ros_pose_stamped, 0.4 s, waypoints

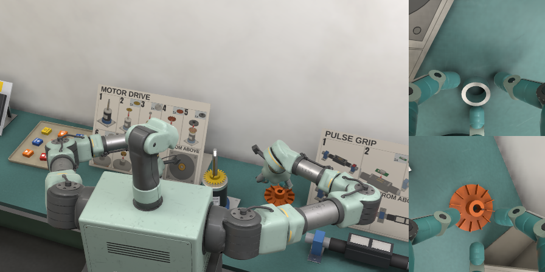R 558 -251 926, 54 6 -84, 40 -89 19, 43, tips 0 -30 147, 26 15 146, -26 15 146. L 525 163 817, 0 0 -100, -52 -85 0, 44, tips 0 30 147, 26 -15 147, -26 -15 147. Base. Camera -916 -350 2258, 76 17 -62, 22 -98 -1
right_pose: {position: {x: 0.5577, y: -0.2506, z: 0.9261}, orientation: {x: 0.932, y: 0.227, z: 0.279, w: 0.036}}
right_gripper: {position: 0.0433}
right_thumb: {thumb_x: 0.0000, thumb_y: -0.0296, thumb_z: 0.1465}
right_index: {index_x: 0.0256, index_y: 0.0149, index_z: 0.1463}
right_middle: {middle_x: -0.0258, middle_y: 0.0149, middle_z: 0.1463}
left_pose: {position: {x: 0.5251, y: 0.1625, z: 0.8166}, orientation: {x: 0.963, y: -0.269, z: -0.001, w: 0.002}}
left_gripper: {position: 0.0439}
left_thumb: {thumb_x: 0.0000, thumb_y: 0.0303, thumb_z: 0.1465}
left_index: {index_x: 0.0258, index_y: -0.0148, index_z: 0.1468}
left_middle: {middle_x: -0.0257, middle_y: -0.0148, middle_z: 0.1468}
base: {forward: 0.0000, left: 0.0000, turn_left: 0.000}

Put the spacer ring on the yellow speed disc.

right_pose: {position: {x: 0.5654, y: -0.2717, z: 0.8897}, orientation: {x: 0.933, y: 0.229, z: 0.273, w: 0.037}}
right_gripper: {position: 0.0430}
right_thumb: {thumb_x: 0.0000, thumb_y: -0.0294, thumb_z: 0.1466}
right_index: {index_x: 0.0252, index_y: 0.0146, index_z: 0.1464}
right_middle: {middle_x: -0.0254, middle_y: 0.0146, middle_z: 0.1465}
left_pose: {position: {x: 0.5252, y: 0.1627, z: 0.8168}, orientation: {x: 0.963, y: -0.269, z: 0.000, w: 0.002}}
left_gripper: {position: 0.0443}
left_thumb: {thumb_x: 0.0000, thumb_y: 0.0295, thumb_z: 0.1472}
left_index: {index_x: 0.0260, index_y: -0.0150, index_z: 0.1469}
left_middle: {middle_x: -0.0260, middle_y: -0.0150, middle_z: 0.1469}
base: {forward: 0.0001, left: -0.0002, turn_left: 0.000}
